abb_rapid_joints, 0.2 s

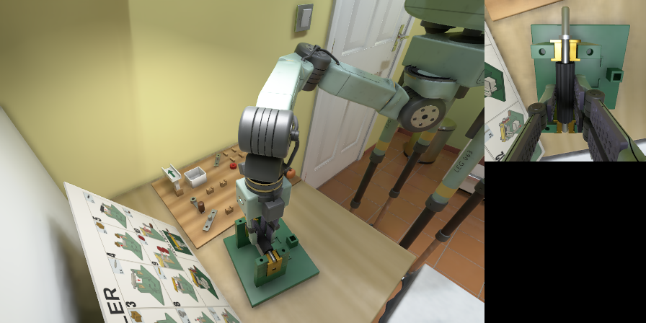R joints 22 110 -94 79 -69 89 140, 779 191 113, 0 0 -100, -99 -12 0, 21. Torso joints 588. Base. Camera 895 455 532, -22 -75 -62, -96 29 -1
MoveAbsJ [21.6,110.4,-94.5,79.2,-69.0,89.5,139.8], vmax, fine, tool0;
g_MoveTo 20.6;
Set_torso [587.8];
Set_base [0.0,0.0,0.0];

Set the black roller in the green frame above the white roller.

MoveAbsJ [21.6,110.3,-94.6,79.3,-69.1,89.3,139.9], vmax, fine, tool0;
g_MoveTo 0.0;
Set_base [0.0,-0.1,0.0];
